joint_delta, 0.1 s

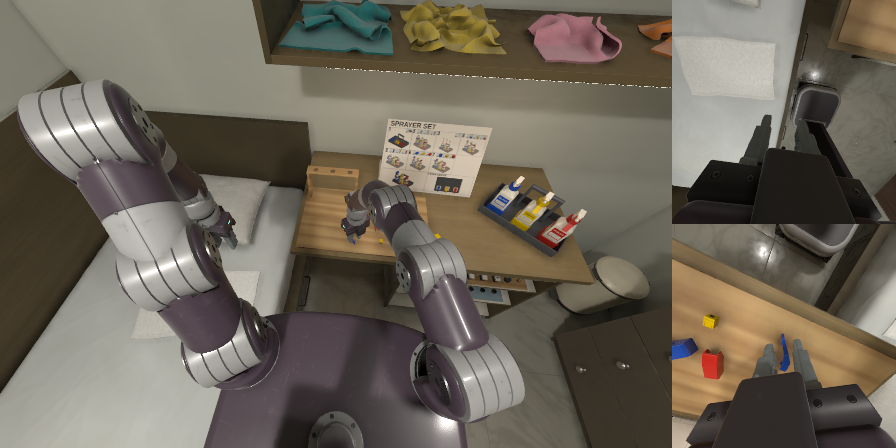R joints -22 79 9 56 1 36 166, 526 -3 52, -1 0 -100, -57 82 1, 26. L joints 32 28 -1 130 0 24 -32, 328 359 285, -1 0 -100, 0 -100 0, 35. Torso joints 833. Base. Camera 13 10 916, 55 6 -84, 11 -99 0

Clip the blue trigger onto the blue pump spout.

R500534498474497489502500 B500500500
